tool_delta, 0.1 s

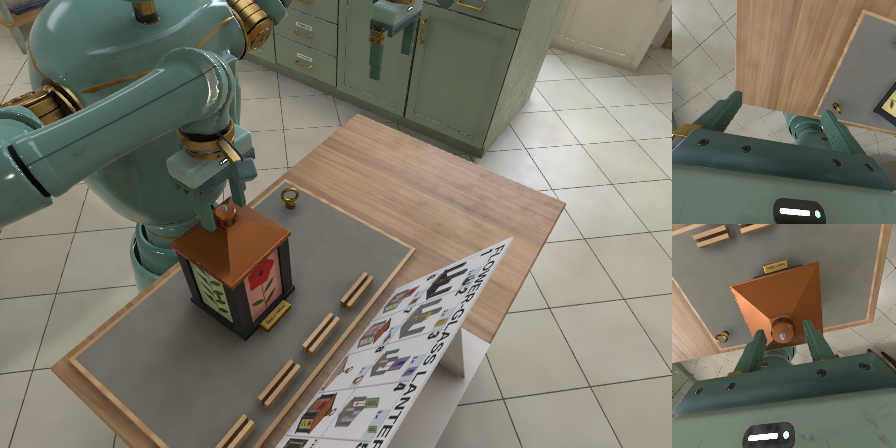R -157 502 477, 0 100 -1, -59 -1 -81, 52. L 119 459 850, 0 100 0, -57 0 -82, 110. Base. Camera 743, 2 74 67, 100 -2 0

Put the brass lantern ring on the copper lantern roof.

R498494472500500487500 L500500500 B500500500
